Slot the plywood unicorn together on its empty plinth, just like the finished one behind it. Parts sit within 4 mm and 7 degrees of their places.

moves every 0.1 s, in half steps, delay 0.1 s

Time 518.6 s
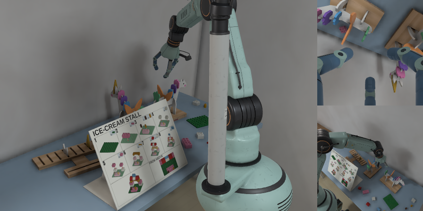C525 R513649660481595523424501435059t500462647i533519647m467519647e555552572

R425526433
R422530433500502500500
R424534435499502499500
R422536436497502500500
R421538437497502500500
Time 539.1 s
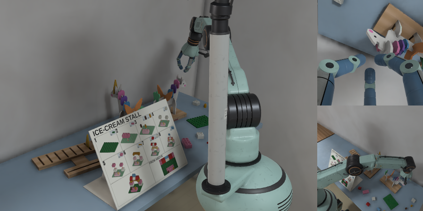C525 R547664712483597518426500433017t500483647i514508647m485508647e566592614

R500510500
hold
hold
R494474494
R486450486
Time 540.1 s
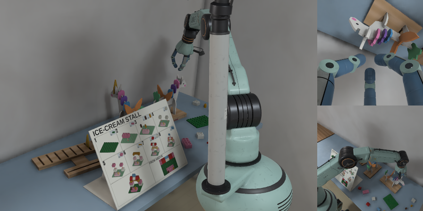C525 R534654697483597519426500433017t500483647i514508647m485508647e559572600

R432500421499502499500m492505500
R432504421
R428506419
R430510421500502500500
R430512421
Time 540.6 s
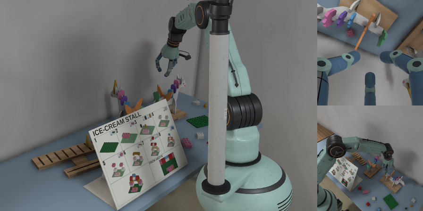C525 R515655675484597520425501434037t500474647i523513647m477513647e552561585

R431514419499502501500
R431516422499502501500
R432518423
R431520422497502500500
R431522425
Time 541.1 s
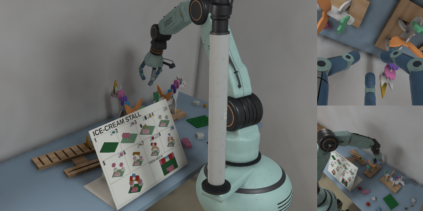C525 R496660653484597520424501435037t500474647i523513647m477513647e546556575

R431524425500502500500
R430526423500502500500
R431528425500502500500
R432532426499502501500
R431534428499502501500
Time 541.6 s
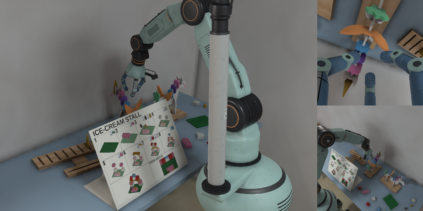C525 R476668630485597520422501437037t500474647i523513647m477513647e538557568

R432536429500502500500
R432538432500502500500
R431544431
R432548435499502501500
R433554439
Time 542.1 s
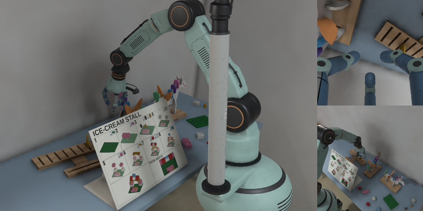C525 R457679611486597520421501439037t500474647i523513647m477513647e525563564

R436560445
R443568455
R453572468
R465568484
R480554500
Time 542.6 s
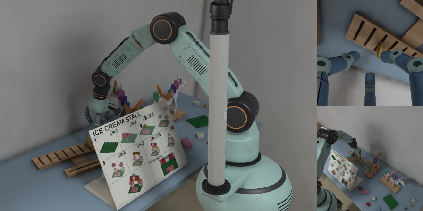C525 R443697600486597520421501439037t500474647i523513647m477513647e511576564

R491530503
R499510501
hold
hold
hold
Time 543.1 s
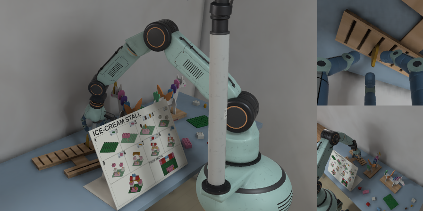C525 R442701601485597520421501439037t500474647i523513647m477513647e509579564

hold
R496516504
R490534510
R488546514
R488550514
R491550511
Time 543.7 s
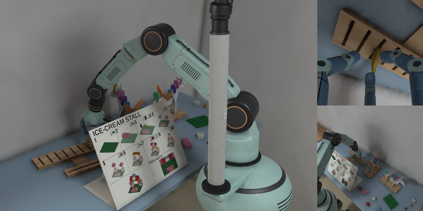C525 R440709603486597520421501439037t500474647i523513647m477513647e505587567

R493544510500500500500t500506500i496497500m505497500
R496530507
R498518504t500506500i495498500m505497500
R499508501t500505500i495498500m505497500
Ri495498500m504497500
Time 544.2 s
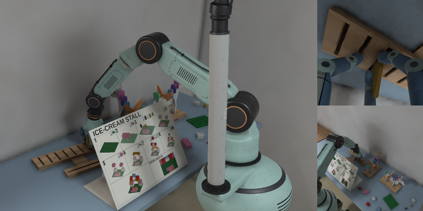C525 R439718605486597520421501439026t500480647i519511647m481511647e503593569

Rt500503499i497498499m504498498
Rt500503498i495498497m506498497
Rt500494500i503502499m498503499
Rt500490501i506505500m493505500
Ri508506501m492507501
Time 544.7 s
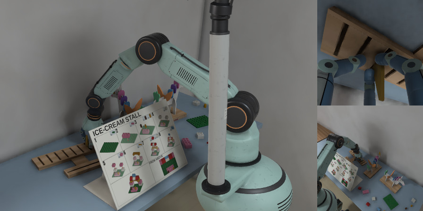C525 R439718605486597520421501439023t500481646i518509646m483509646e503593569

Rt500496500i504503501m495504501
Rm499501501
R497502500m500499500
R493502498t500505500i497498501m505497500
hold
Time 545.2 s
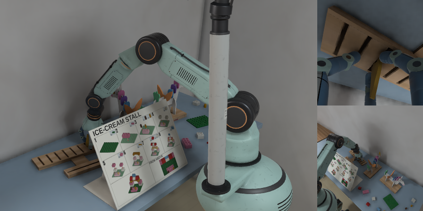C525 R438718605486597520421501439035t500475647i522512646m477513647e502593568

Rt500505500i496498500m505497500
Rt500505500i495497500m505497500
Rt500501500i498498499m502498499
Rt500503498i494496497m506497497
hold
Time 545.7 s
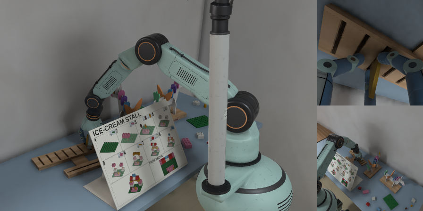C525 R438718604486597520421501439024t500481647i519511647m482510647e502593568

Rt500504498i493496497m507497497
Rt500502500
Ri493497498
hold
hold
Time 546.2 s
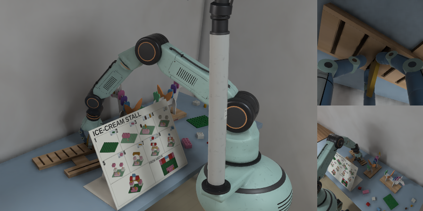C525 R438718604486597520421501439019t500485645i518509646m483508646e502593568

hold
hold
hold
hold
R500502500
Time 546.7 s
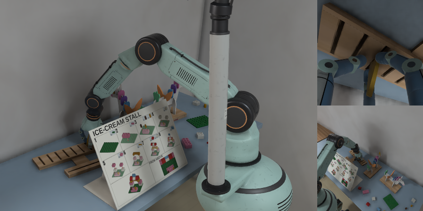C525 R438718604486597520421501439019t500485645i518508646m483508646e502593568

hold
hold
Rm506499498
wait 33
R499500499
R499492499
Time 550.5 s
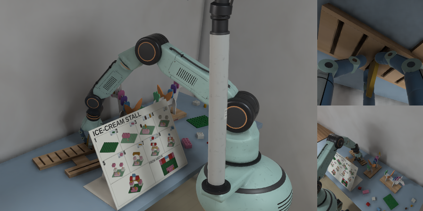C525 R438718604486597520421501439019t500485645i517508646m483507646e502593568

R497482500
R500476500
R500478500
R500488500
R500496500
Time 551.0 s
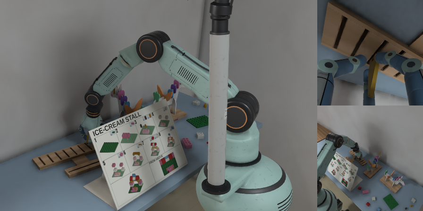C525 R437713604486597520421501439019t500485645i517508646m483507646e503590568

hold
hold
R501478501
R504454504
R514430512
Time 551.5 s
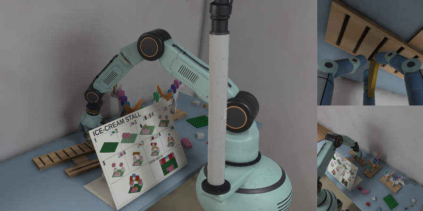C525 R438706605486597520421501439019t500485645i518508646m483507646e505587567

R522418520
R532412530499498499500
R540416539
R548420548
R553424552499500499500
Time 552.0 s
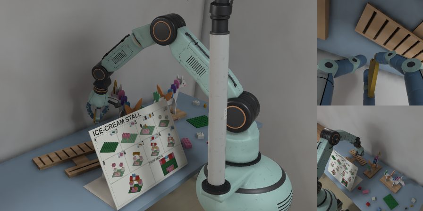C525 R447685614486597520421501438019t500485645i517508646m483507646e518572568

R557430554499498499500
R560434557499498499500
R561440558
R562442562499498499500
R565446562
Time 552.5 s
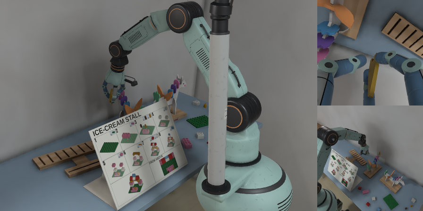C525 R464667630486597518423500437019t500485645i517508646m483507646e531562570

R566450564500498497500
R569452567
R568454568499498499500
R566458567
R568460568500498497500
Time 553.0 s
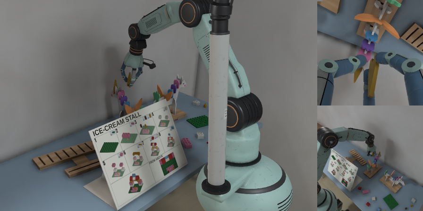C525 R484653650486598516424500435019t500485645i517508646m483507646e541559575

R571464568500498497500
R573466571
R573470571499498499500
R573472571
R573476571500498497500
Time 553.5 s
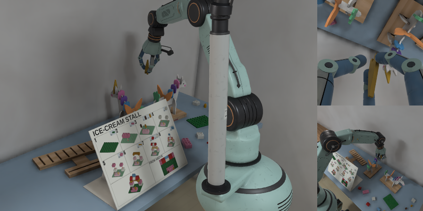C525 R502645668487598515425500434019t500485645i517508646m483507646e548561582

R575480572500498497500
R575486572
R573490574
R575496575499498499500
R576502574
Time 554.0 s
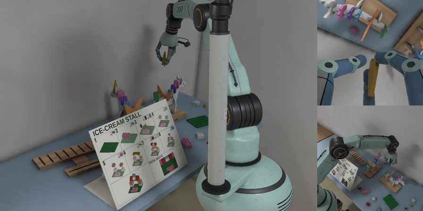C525 R522642688488598514426500432019t500485645i517508646m483507646e555570596

R575512572
R572522572501498499500
R568538568
R561554561
R548570548
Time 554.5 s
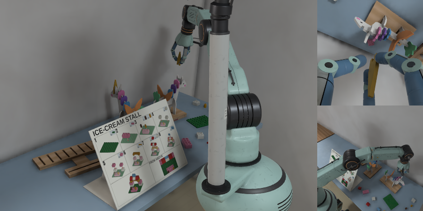C525 R542650707488598513427501431019t500485645i517508646m483507646e563589612

R532578533
R515570516
R506554506
R501530501
hold
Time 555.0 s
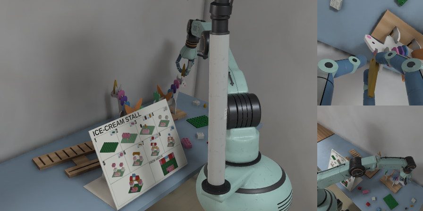C525 R546666711488598514427501432019t500485645i517508646m483507646e565597616

hold
hold
R500506500
R500514500
R499516499
R499514499
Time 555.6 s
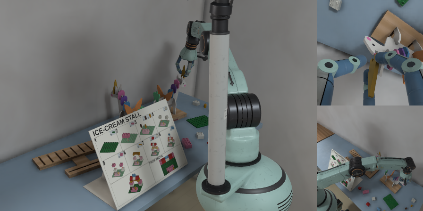C525 R546668711488598514427501432019t500485645i517508646m483507646e564597616

R500514500
R500518500
R500518500
R500518500499498499500
R500516500
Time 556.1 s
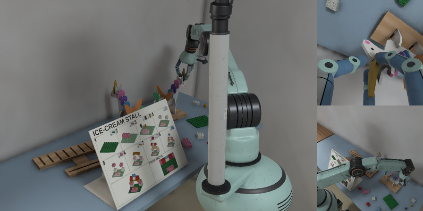C525 R546673711489598514427501431019t500485645i517508646m483507646e564599617

R500514500500500500500
hold
hold
hold
hold
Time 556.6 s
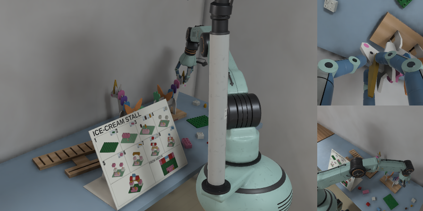C525 R546675711489598514427501431019t500485645i517508646m483507646e564599617

R503500503i495499498m505500499
R507500504t500496501i498501499m501502500
Rt500490501i504505500m496505500
Rt500489501i505505500m494506500
Ri505505500m494505500
Ri503502500m497502500
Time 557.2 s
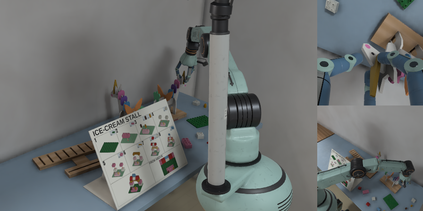C525 R547675711489598514427501431035t500474646i522513646m478513646e565600617

hold
hold
hold
hold
R500478500
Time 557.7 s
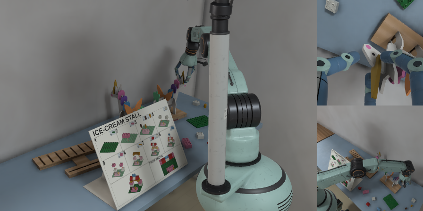C525 R547675711489598514427501431037t500473646i523513646m477513646e565600617

R501454499
R502438487
R503432475t500493500i506503500m494503500
R506434463t500489500i510505500m491506500
R507438455
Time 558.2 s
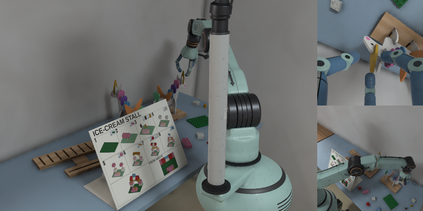C525 R548659707489598514427501431048t500467646i528516647m472516646e565588612

R507446455i505503500
R506456463
R503478480
R500494494
hold
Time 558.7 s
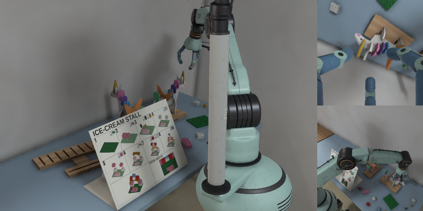C525 R549650699489598514427501431059t500462646i532518647m468519646e565576604

hold
hold
hold
hold
hold
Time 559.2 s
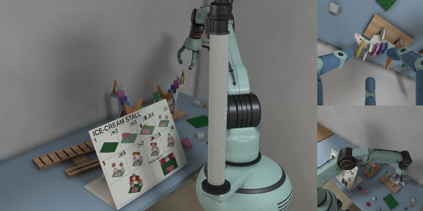C525 R549650699489598514427501431059t500462646i532519647m468519646e565576604

hold
hold
hold
hold
hold
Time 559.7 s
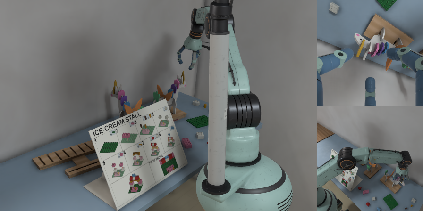C525 R549650699489598514427501431059t500462646i532519647m468519646e565576604

done
